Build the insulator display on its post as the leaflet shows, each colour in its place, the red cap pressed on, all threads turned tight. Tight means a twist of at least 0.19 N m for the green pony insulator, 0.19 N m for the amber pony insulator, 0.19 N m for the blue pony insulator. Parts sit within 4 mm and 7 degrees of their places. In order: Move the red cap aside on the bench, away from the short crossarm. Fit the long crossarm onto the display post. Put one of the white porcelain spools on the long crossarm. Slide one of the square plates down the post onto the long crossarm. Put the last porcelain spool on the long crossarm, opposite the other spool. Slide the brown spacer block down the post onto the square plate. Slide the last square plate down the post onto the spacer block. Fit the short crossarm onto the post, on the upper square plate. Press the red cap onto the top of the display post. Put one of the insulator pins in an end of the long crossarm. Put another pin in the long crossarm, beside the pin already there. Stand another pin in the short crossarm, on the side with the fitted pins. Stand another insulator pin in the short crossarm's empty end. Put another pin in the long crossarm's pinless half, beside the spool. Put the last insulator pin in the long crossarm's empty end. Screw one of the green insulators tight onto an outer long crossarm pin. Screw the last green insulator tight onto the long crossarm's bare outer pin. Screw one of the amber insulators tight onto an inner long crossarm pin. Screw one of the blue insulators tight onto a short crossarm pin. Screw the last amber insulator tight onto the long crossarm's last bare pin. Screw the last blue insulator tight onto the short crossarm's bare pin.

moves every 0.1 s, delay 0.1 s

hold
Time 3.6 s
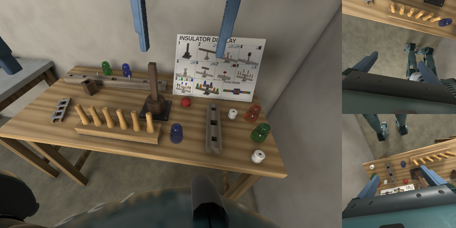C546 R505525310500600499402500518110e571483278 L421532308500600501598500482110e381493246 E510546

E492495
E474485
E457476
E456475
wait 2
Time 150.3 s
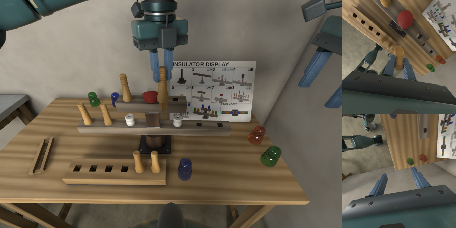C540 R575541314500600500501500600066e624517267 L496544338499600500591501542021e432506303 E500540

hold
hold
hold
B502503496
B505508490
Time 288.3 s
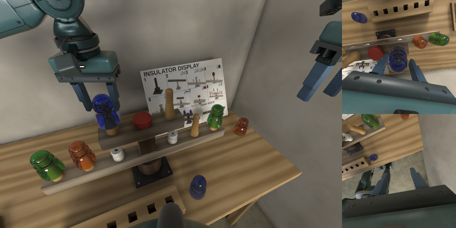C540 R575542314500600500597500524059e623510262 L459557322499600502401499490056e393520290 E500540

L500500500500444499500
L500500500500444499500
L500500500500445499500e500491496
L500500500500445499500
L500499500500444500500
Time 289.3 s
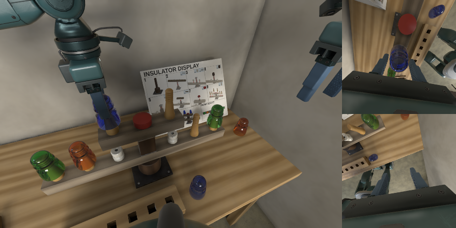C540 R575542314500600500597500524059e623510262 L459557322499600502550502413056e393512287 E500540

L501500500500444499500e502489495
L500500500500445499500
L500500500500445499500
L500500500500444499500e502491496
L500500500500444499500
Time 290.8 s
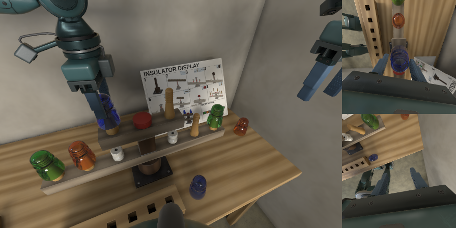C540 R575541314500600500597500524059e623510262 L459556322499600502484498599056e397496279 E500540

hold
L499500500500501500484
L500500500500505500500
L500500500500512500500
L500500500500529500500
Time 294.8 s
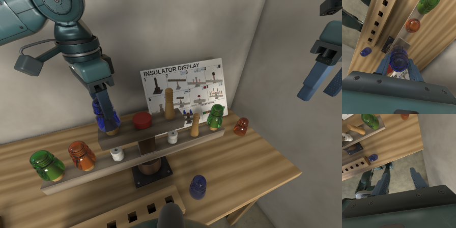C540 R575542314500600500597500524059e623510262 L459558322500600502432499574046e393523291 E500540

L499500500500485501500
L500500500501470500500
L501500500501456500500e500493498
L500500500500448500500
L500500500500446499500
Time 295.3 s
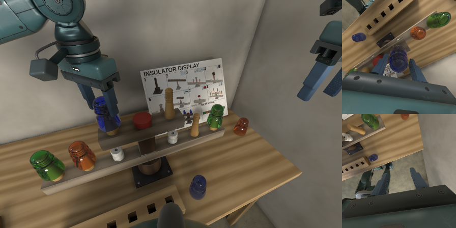C540 R575542314500600500597500524059e623510262 L459558322499600503406498533056e393522291 E500540

L500500500500446499500e500492497
L501500500500447499500
L501500500500447499500
L500500500500446499500e500493497
L500500500500446499500
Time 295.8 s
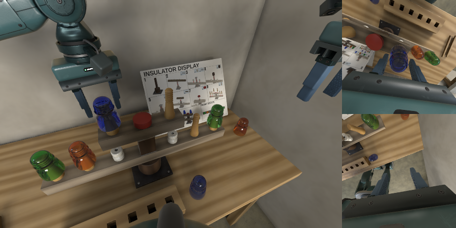C540 R575542314500600500597500524059e623510262 L459558322499600502419501442056e393518290 E500540

L500499500500447499500
L500500500500447499500e500491496
L500500500500446499500
L500500500500446499500
L500500500500447499500e501492497
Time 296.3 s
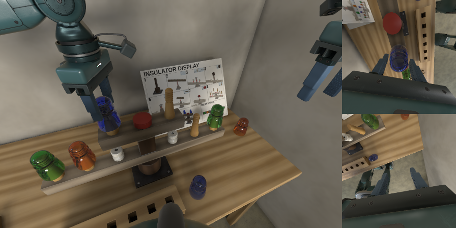C540 R575542314500600500597500524059e623510262 L459558322500600502501502400056e393514288 E500540

L500500500500447500500
L500500500500450500500
L501500500500468499500
L500500500500487499500
hold
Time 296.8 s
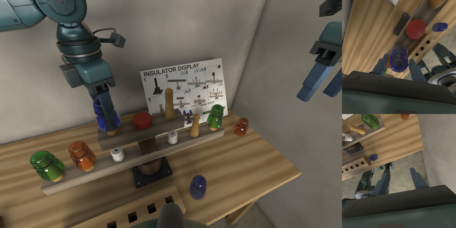C540 R575542314500600500597500524059e623510262 L459558322500600502570502428056e393511286 E500540

hold
L500500500500505500484
L500500500500511501500
L500500500500527501500e501501501
L500501500500543501500
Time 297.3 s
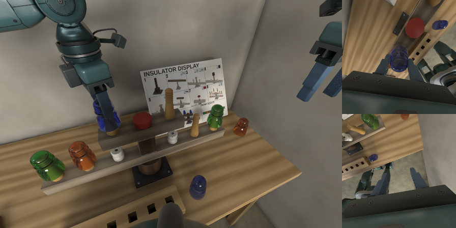C540 R575542314500600500597500524059e623510262 L459558322499600502562502422046e393512286 E500540

L500501500500551500500
L500501500500553501491e499507503
L500501499500553501500
L500500499499553501500
L500501499499552501500e501508504
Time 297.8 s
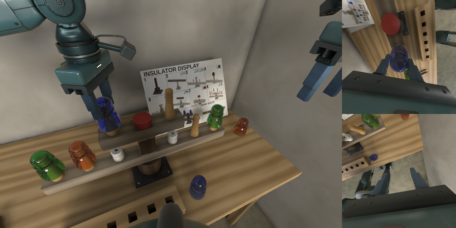C540 R575542314500600500597500524059e623510262 L459558322500600503476503403046e392515288 E500540

L500501500499553502500
L499501499500553502500e501505503
L499501499499551502500
L499501499499543501500
L499501500499533502500
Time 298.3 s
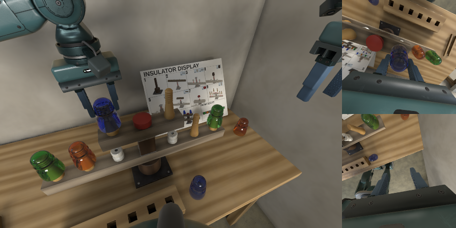C540 R575542314500600500597500524059e623510262 L459559322500600503408501460046e392519289 E500540

L499500500500519501500
hold
hold
hold
L499500499500509502500e501497500
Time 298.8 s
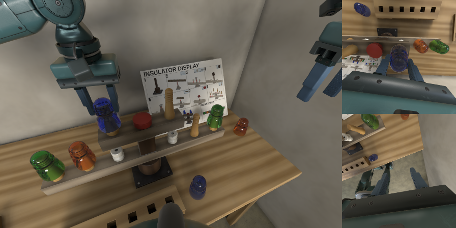C540 R575542314500600500597500524059e623510261 L459559322501600502402501482046e392521290 E500540

L499500499500518502500
L499500498500522502500
L499500498499520502500
L499500498499513501500
L499500499499506501500
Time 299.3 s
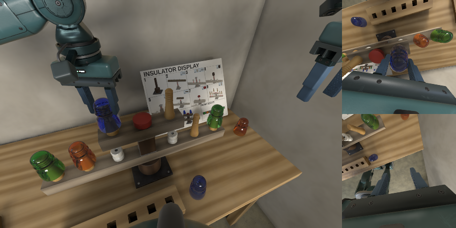C540 R575542314500600500597500524059e623510261 L459559322500600502401500511046e392521290 E500540

hold
hold
L499500498500501501513
hold
hold
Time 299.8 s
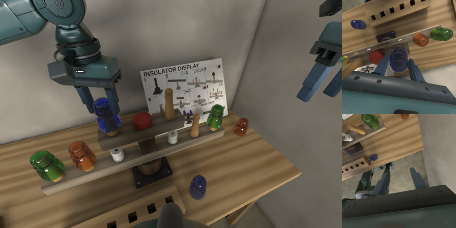C540 R575542314500600500597500524059e623510262 L459559322500600502401500513055e392521290 E500540

hold
R500502502 L500498501
R501509510500501500500 L500487500
R503519520500502500500 L499475499500499500500e503485497
R505531532500504500500 L492465498500492500500e499474488
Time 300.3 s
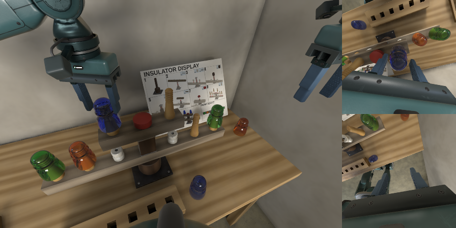C540 R575544316500600500597500523059e623510262 L459555322500600502401499514059e393521290 E500540

R506539540500505500503 L482462496500483500500e494471480
R506543544500506500500 L469470493499472499500e484483475
R506544546501506500500 L461483491499465499500e478495473
R506545547501506500500 L463494492499467500500e478503476
R506545546501506500500 L468498493499471500500e482505479
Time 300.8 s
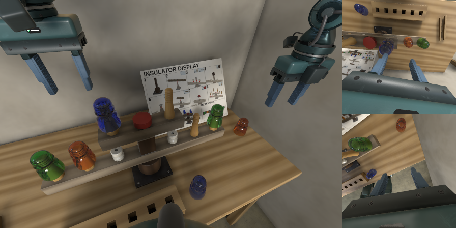C540 R578565337500600500599500514062e619514273 L446541319500600502404500471059e387511280 E500540

R507545546501506500500 L467500493499470500500e482506478
R506545547501506500500 L461500492499466500500
R506544547501506500500 L463500492499468500500
R506544546501506500503 L470501493499474500500
R506543543501506500500 L483500496500485501500
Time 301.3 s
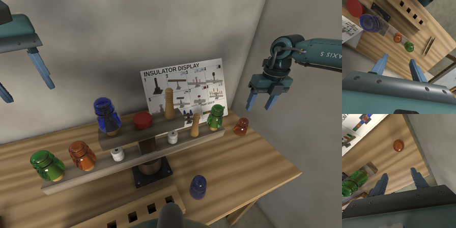C540 R582588361500600499600500503062e608522290 L428541315501600500433500425059e378515268 E500540

R505540537501505499500
R503535525
R501528512501501500500
R500516503
hold
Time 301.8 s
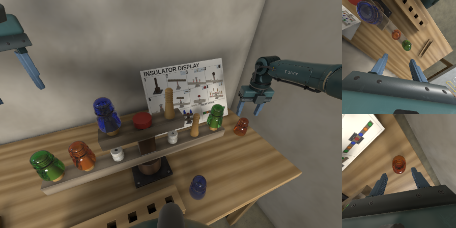C540 R583606374500600499600500497065e595535302 L425541314500600500440500420059e376516266 E500540

hold
hold
R500510499
R501520498
R501528497
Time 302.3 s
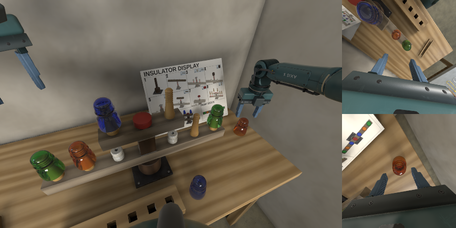C540 R583609374500600500600500497065e595536302 L425541314500600500440500420059e376516266 E500540

R500527499
R499523500
R500516501
R500509500
hold
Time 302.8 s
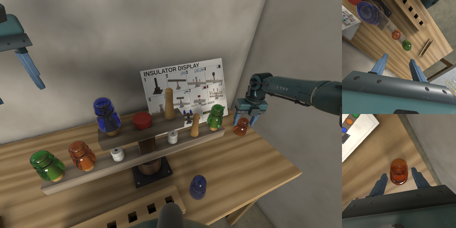C540 R583620373500600500600500497065e593542302 L425541314500600500440500420059e376516266 E500540

R500500500
R501499500500500500460
R501499500500500500460
R500500500500500500460
R500500500500500500460
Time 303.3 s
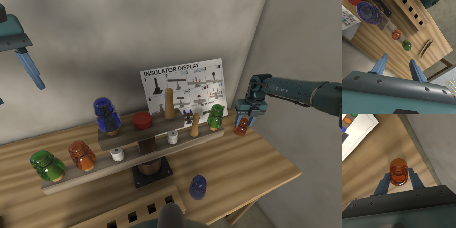C540 R583620373500600500600500497046e593543302 L425541314500600500440500420059e376516266 E500540

R500500500500500500490
R500500500500500500490
R500500500500500500490
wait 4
R500486500
R498470500500498500500
R492451498500490500500e507471495
R485442493500481500500e508465493
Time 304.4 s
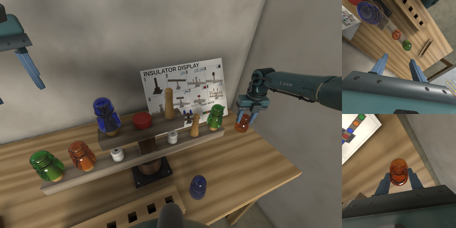C540 R583613373500600500600500500046e595540302 L425541314500600500440500420059e376516266 E500540

R480438491500474500500
R479438490500471500500
R477439490500470500500
R475440489500470499500
R470443487499468499500
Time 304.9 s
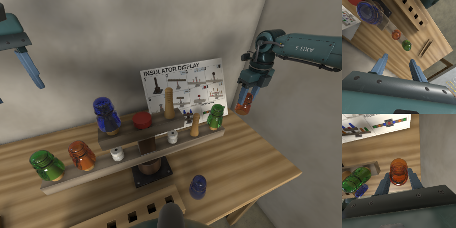C540 R572581368500600500589500546046e597523298 L425541314500600500440500420059e376516266 E500540

R466448486499467500500
R462460484500469500500
R461474482500473500500e491484499
R461488483500478500500e491489501
R462496484499480500500e490494503
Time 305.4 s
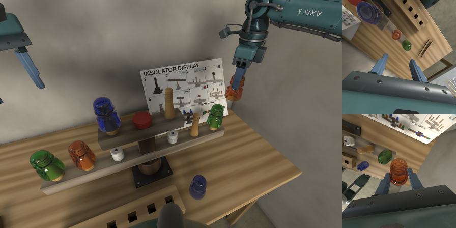C540 R554561360501600500552500585046e593512297 L425541314500600500440500420059e376516266 E500540

R455500480499478501500e487496505
R447500476500474501500
R444500475500473500500
R449502478500475500500
R467512485500484500500
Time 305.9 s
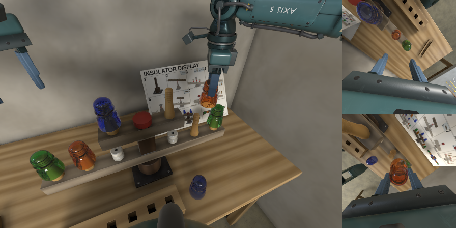C540 R529561349500600500512500599046e586510299 L425541314500600500440500420059e376516266 E500540

R485519493500493500500
R497515498
R500505500
R500499500500500501500
hold
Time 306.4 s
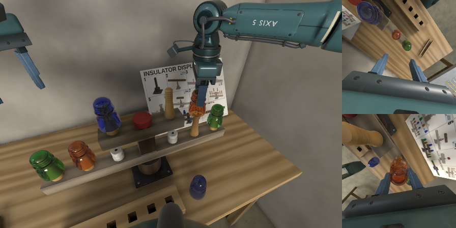C540 R523566347500600500501500600046e582512302 L425541314500600500440500420059e376516266 E500540

hold
R502507501500500501500
R503515501499500502500
R503521500499500502500
R500522500
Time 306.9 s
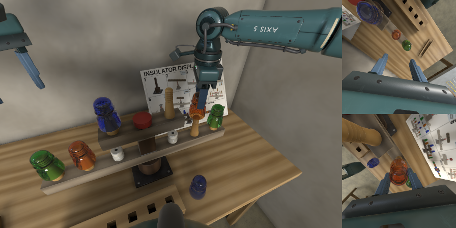C540 R523570347498600499501501600046e584514302 L425541314500600500440500420059e376516266 E500540

R500523499
R500522500
R501518500
R500512500e500502501
R500505499
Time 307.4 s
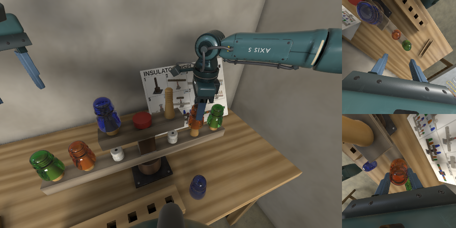C540 R523582347498600499501501600046e585519303 L425541314500600500440500420059e376516266 E500540

hold
hold
hold
R500500500500513500500
R500500500499528500500
R500500500499543500500
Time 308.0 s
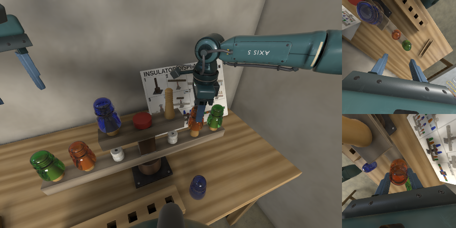C540 R523583347497600499507501600046e585519303 L425541314500600500440500420059e376516266 E500540

R500500500498552500500
R500500500498556500500e496490498
R500500500498556500500
R500500500498557500500
R500500500498557500500
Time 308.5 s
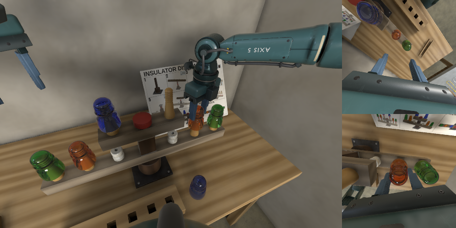C540 R523583347497600500582502558046e584515303 L425541314500600500440500420059e376516266 E500540

R500500500498557500500
R500500501498557500500e495490498
R500500501498557501500
R500500501498557501500
R500500500499557500500
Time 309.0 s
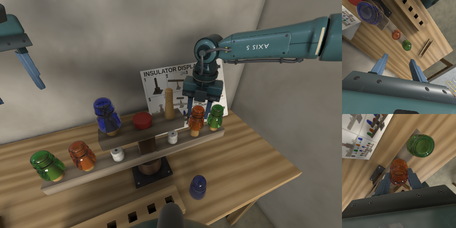C540 R523583347498600499592502461046e581511302 L425541314500600500440500420059e376516266 E500540

R500500501499557501500e494488496
R500500501499557501500
R500500501499557501500
R501500501499557500500
R501500501499553500500
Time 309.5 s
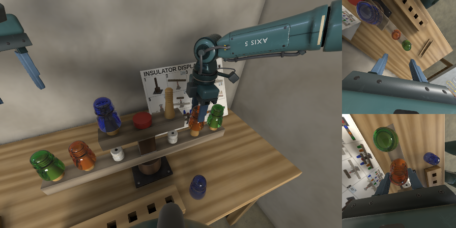C540 R523583347498600499515499401046e578505300 L425541314500600500440500420059e376516266 E500540

R501500501500534500500
R501499501500514500500
hold
hold
R501500500501493500510
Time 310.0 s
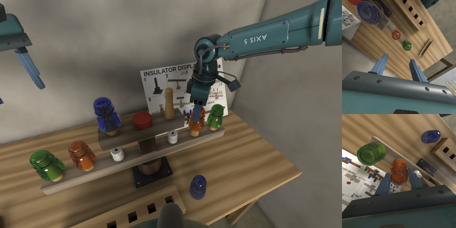C540 R523583347497600498465498406046e576503299 L425541314500600500440500420059e376516266 E500540

R501500500501485500500
R500500500502469500500
R499500500502456500500
R500501500502449500500
R500501500501449500500e505508503
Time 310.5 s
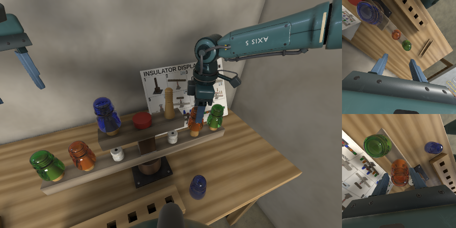C540 R523583347497600500504500400056e578505300 L425541314500600500440500420059e376516266 E500540

R500500500501448500500
R499500500502448500500
R500500500502448500500
R500500500502448500500
R500500500502449500500
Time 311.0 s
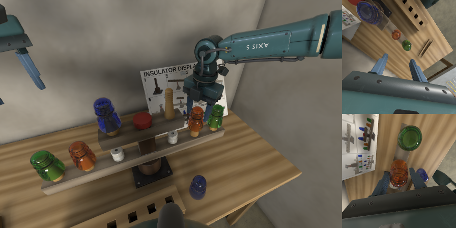C540 R523583347497600499582502443056e581510302 L425541314500600500440500420059e376516266 E500540

R500501499501448500500
R500500500501448500500
R500500500502448500500e502506501
R500500500502448500500
R500500500502448500500
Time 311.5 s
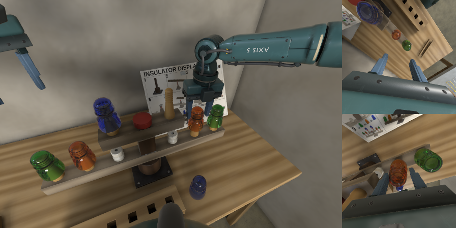C540 R523583347497600499595503531056e583515303 L425541314500600500440500420059e376516266 E500540

R500500500501449500500
R499500500502449500500
R500500500502448500500
R500500500502451500500e501504501
R500501500501469500500
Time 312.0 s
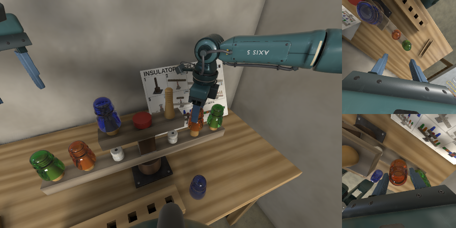C540 R523583347497600500532501595056e585519303 L425541314500600500440500420059e376516266 E500540

R500500500500488500500
hold
R500500500500500500500
R500500500500501500484
R500500500500504500500
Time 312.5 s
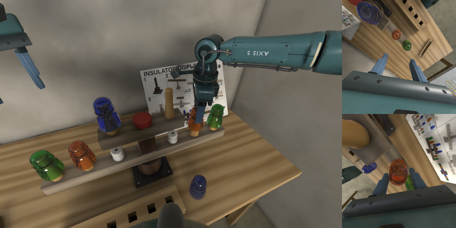C540 R523583347497600499505501600056e585519303 L425541314500600500440500420059e376516266 E500540

R500500500500511500500
R500500500499527500500
R500500500498542500500
R500500500498551500500
R500500500498553500500e496491499
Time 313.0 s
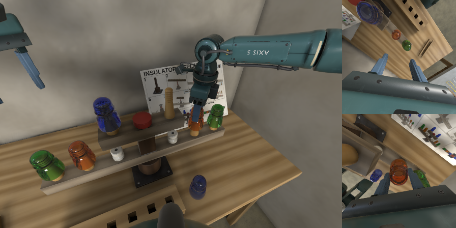C540 R523583347497600499547502588048e584518303 L425541314500600500440500420059e376516266 E500540

R499501500498553500500
R499501500498552500500
R499501500498552501500
R500501500498553501500
R499501501499553501500e497492498
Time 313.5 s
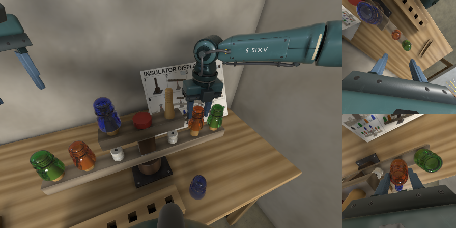C540 R523584347498600499599502514048e582515303 L425541314500600500440500420059e376516266 E500540

R499501501499553501500
R499501501499553502500
R500501501499553502500e497490497
R500501501499552501500
R500501502500552501500
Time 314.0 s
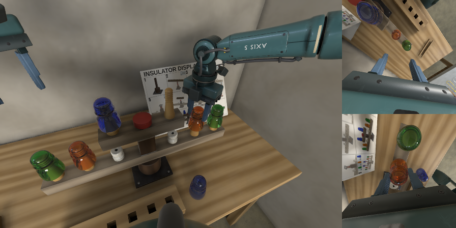C540 R523584347498600498569500428048e580510302 L425541314500600500440500420059e376516266 E500540

R500501502500553501500
R501501502500553500500
R501501502500553500500
R501501502500549500500
R501500501500532500500
